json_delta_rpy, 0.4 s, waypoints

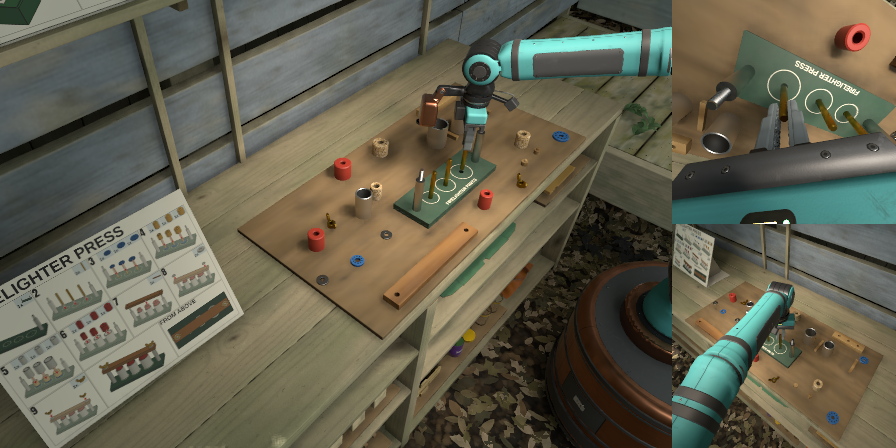R 711 45 124, 0 0 -100, -35 94 0, 11. Camera 513 1213 960, 31 -64 -70, -90 -44 0

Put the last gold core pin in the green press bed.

{"arm": {"position": {"x": -0.3, "y": -0.2, "z": -20.6}, "rotation": {"roll": 0.0, "pitch": -0.1, "yaw": 0.0}, "grip": 0.00}}
